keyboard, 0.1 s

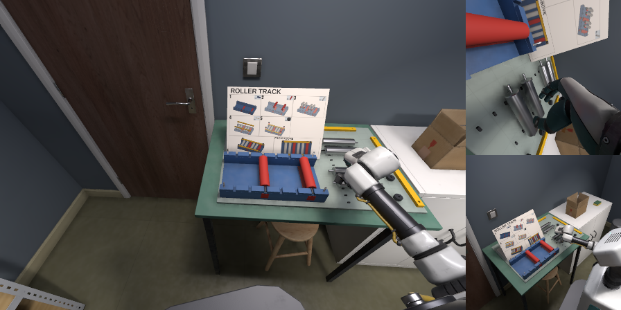R 460 559 474, 53 85 9, -18 0 98, 41, tips 15 19 124, 24 75 126, 6 75 125, -10 40 66, -21 39 60. Base. Camera 653, 0 71 71, 100 0 0

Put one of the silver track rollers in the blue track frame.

> d7 f4 s2 i1 e4 x1
